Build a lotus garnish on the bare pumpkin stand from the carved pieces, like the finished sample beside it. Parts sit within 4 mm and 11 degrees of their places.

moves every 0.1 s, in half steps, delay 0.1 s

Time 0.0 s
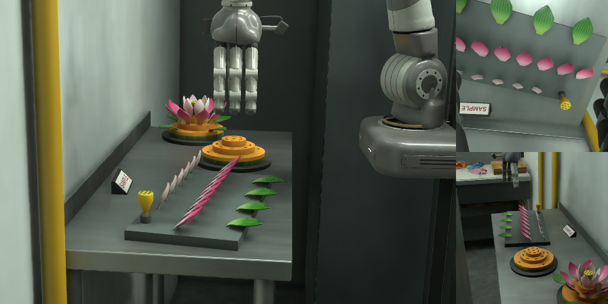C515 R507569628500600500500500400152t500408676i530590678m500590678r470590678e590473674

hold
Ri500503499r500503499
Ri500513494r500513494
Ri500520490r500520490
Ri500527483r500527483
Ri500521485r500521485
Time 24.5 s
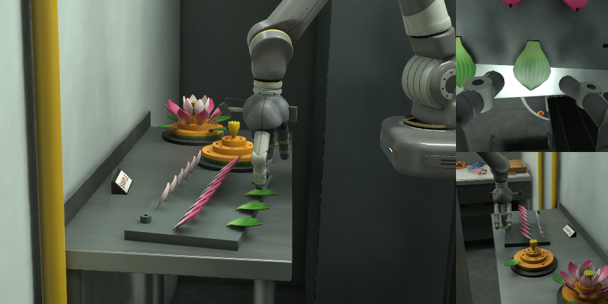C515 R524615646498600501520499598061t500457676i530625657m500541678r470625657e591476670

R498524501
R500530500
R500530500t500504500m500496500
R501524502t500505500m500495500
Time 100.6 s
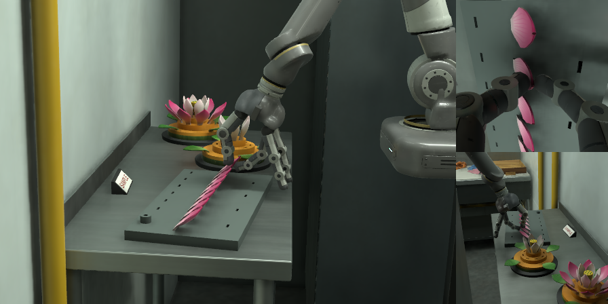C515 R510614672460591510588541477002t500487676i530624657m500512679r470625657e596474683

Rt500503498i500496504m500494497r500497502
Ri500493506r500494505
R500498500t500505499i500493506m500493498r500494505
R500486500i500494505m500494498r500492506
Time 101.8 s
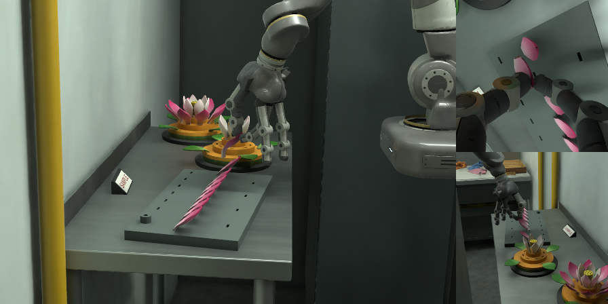C515 R514597680478592533549540422001t500487676i530608669m500511678r470609669e603472682

R510480529502600499500
R509482531501600497500
R509484531501600497500
R510484533502600499500
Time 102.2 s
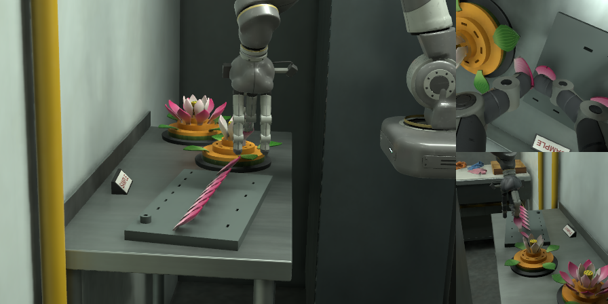C515 R516593685504592539490539409000t500487676i530608669m500511678r470609669e591476683

R511484535500600500500
R512486537500600500500
R513488538499598498500
R515488537499598498500
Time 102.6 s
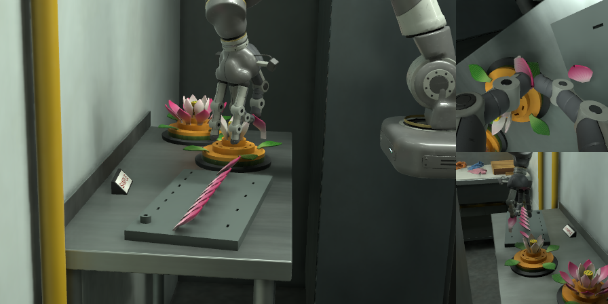C515 R520589694533592522424539449000t500487676i530608669m500511678r470609669e584478687

R515486537500598500500
R515488539500598500500
R517490538500598500500
R517490538500598500500
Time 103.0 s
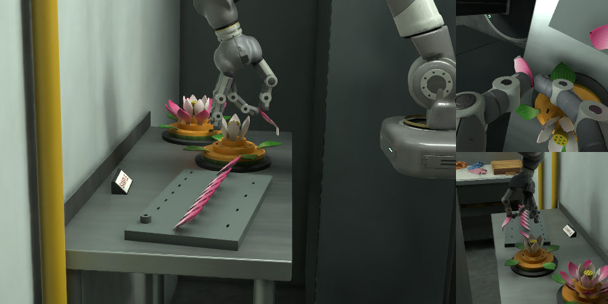C515 R523587700539592497408539507000t500487676i530608669m500511678r470609669e584479692

R518492540498598501500
R518492540499598503500
R520494539501598502500
R521494537500598500500
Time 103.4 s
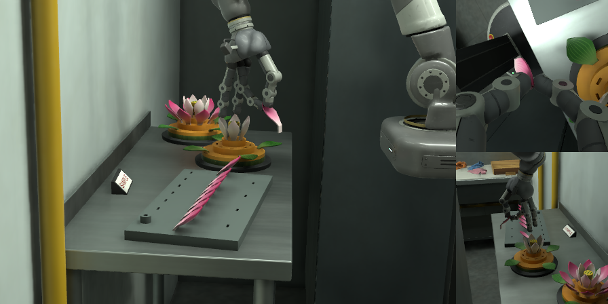C515 R527585709523592469445538574000t500487676i530608669m500511678r470609669e592476695

R521496537500598500500
R521498537500598500500
R520498535500598500500
R520500535502598499500
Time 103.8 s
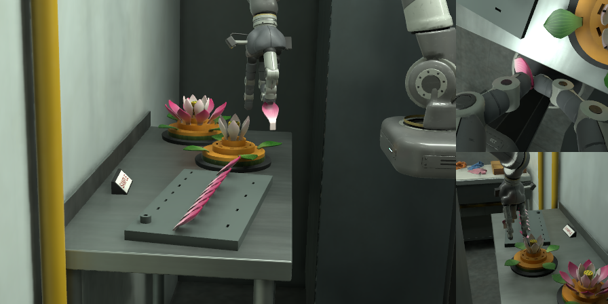C515 R531584717495592462512539591000t500487676i530608669m500511678r470609669e604473693

R519504533502598499500
R518506531502596499500
R515506530502592499500
R512510528502586499500
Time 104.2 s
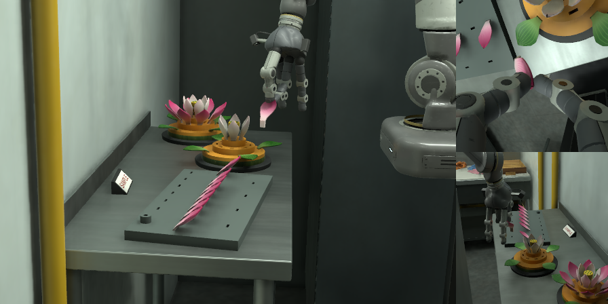C515 R534586725472593475571538560000t500487676i530608669m500511678r470609669e619470688

R510514524502580499500
R507518523502576499500
R504524525502570499500
R498532523502562499500
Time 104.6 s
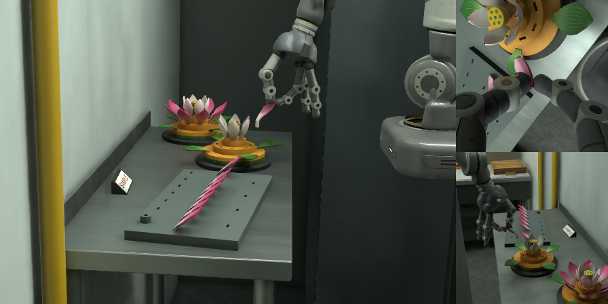C515 R536590731463593495592537511000t500487676i530608669m500511678r470609669e625470684

R490542516500544500500
R487546509500526500500
R487536505
R491524500
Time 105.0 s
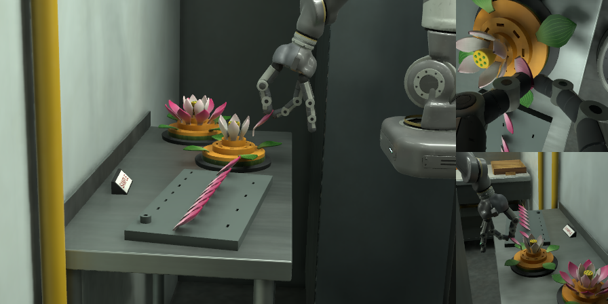C515 R533599734463593504592537490000t500487676i530608669m500511678r470609669e619470687

R496510500
hold
R500500500
hold
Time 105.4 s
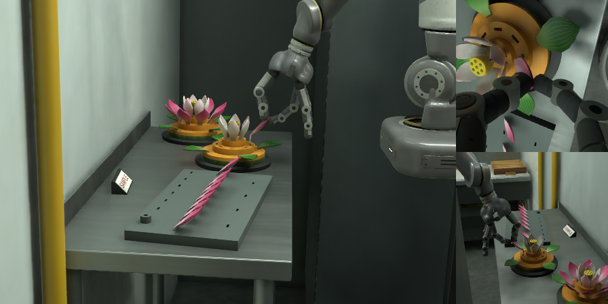C515 R533600734463593504592537490000t500487676i530608669m500511678r470609669e618470687

hold
R500504500503500496500
R499510498503498496500
R497510499501498497500
R500510500
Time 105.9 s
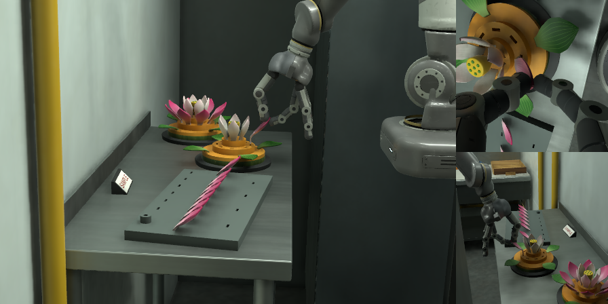C515 R532602733465594504593535491000t500487676i530608669m500511678r470609669e616471688

R500512500
R500514500
hold
R500502500
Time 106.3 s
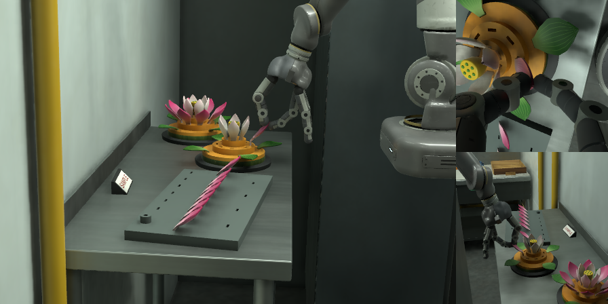C515 R532604733465594504593535491000t500487676i530608669m500511678r470609669e614471689

hold
hold
R500508500
R500514500t500503499m500495498
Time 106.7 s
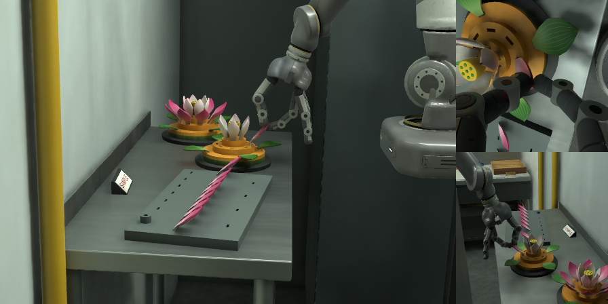C515 R532605733465594504593535491000t500487676i530608669m500511678r470609669e613471689

Rt500501500m500498500
R503502501t500499500m500501500
Rt500498500m500502500
R502498499t500496500m500503500
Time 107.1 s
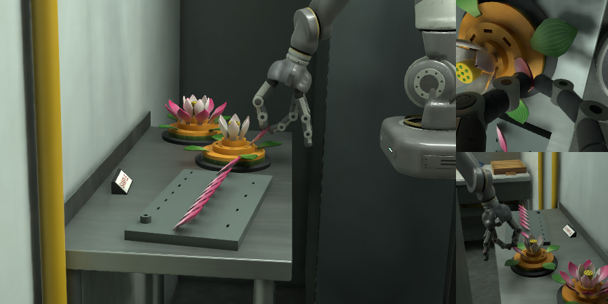C515 R533606734465594504593535491003t500486676i530608669m500512679r470609669e613471690

R506486499t500495500m500504500
R511474499500498500500i500508495m500504500r500508495
R516458496500488500500i500512492r500511492
R518446495502474499500i500512491r500511491
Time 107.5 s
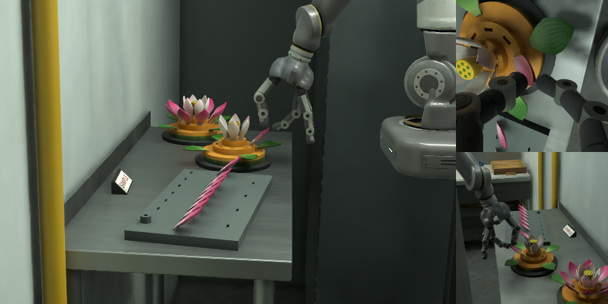C515 R534602733465594504593535493011t500482676i530613666m500516679r470614666e619470687

R514450493503456501500i500508493r500508493
R507462492500442500500i500505495
R501470493500434500500r500503497
R500474491500428500500i500502498
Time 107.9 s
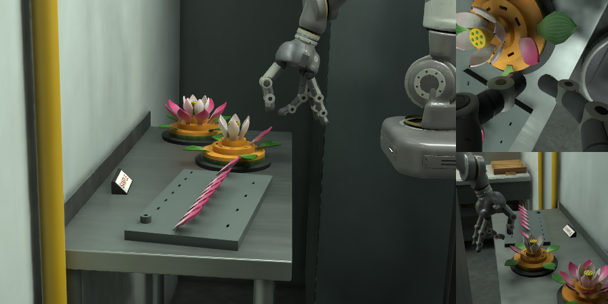C515 R537592731466594493590535527013t500481676i530623658m500517679r470623658e623470685

R501476488498422501500r500501499
R497480486499418503500
R494480483499414503500r500501500
R493482477500410500500
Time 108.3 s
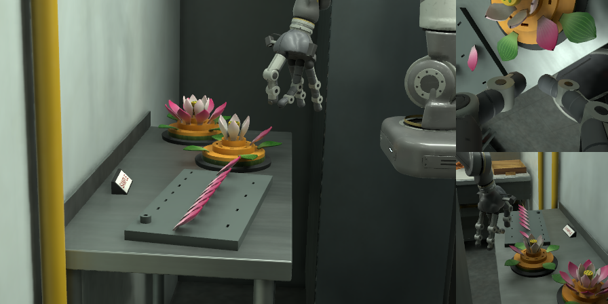C515 R537587728475593474558536573013t500481676i530624657m500517679r470625657e616471689

R489486474498404501500
R487490471498402501500
R486492469498402501500
R486496467498402501500
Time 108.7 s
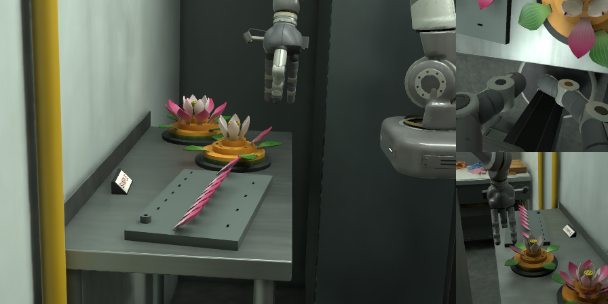C515 R535583721501593463485536592013t500481676i530624657m500517679r470625657e604473694

R483500466496402502500
R483504466496402502500
R485506465498404501500
R485506465497404499500
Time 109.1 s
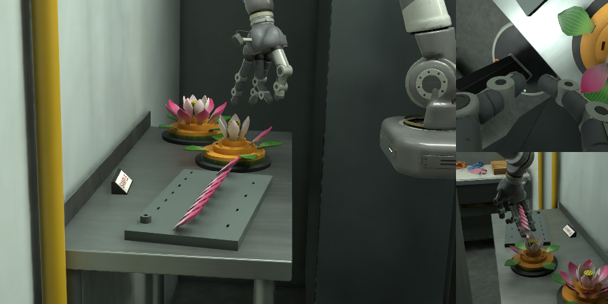C515 R532584714526593472426537556013t500481676i530624657m500517679r470625657e594475694

R485508465497404499500
R485510465499402498500
R485510465500402500500
R487512466499404498500
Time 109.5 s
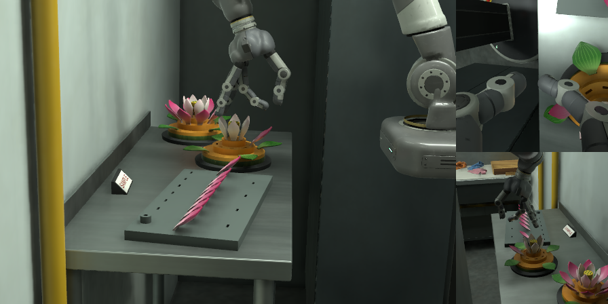C515 R529586708538592493408538498013t500481676i530624657m500517679r470625657e588477691

R488512468499404498500
R488514468499404498500
R490514467499404498500
R490516467499404498500
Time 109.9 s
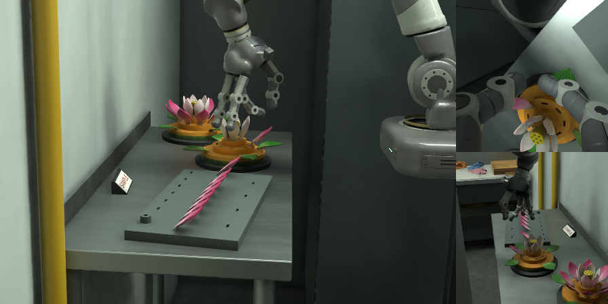C515 R526589701535591520434539436013t500481676i530624657m500517679r470625657e589476686

R489516470500404500500
R490516471500402500500
R493516472502402499500
R492516475502404499500
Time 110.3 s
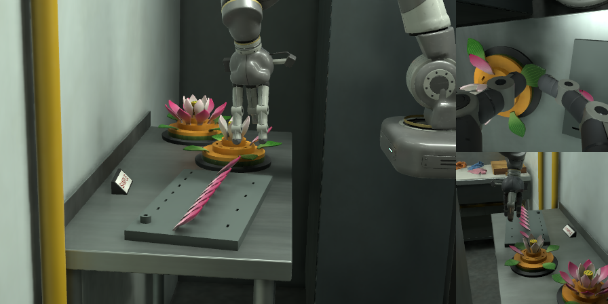C515 R523593694509591541506540409013t500481676i530624657m500517679r470625657e596474683

R492518475500404500500
R493520477500406500500
R493520477500408500500
R489520479501412502500
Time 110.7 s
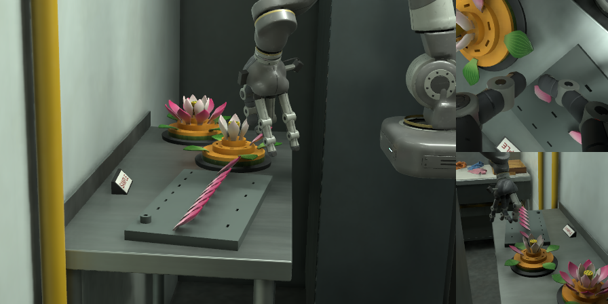C515 R521597688481591537566540437013t500481676i530624657m500517679r470625657e608471681

R487522479501422502500
R486528480500440500500
R482534482500458500500
R484532490498478501500
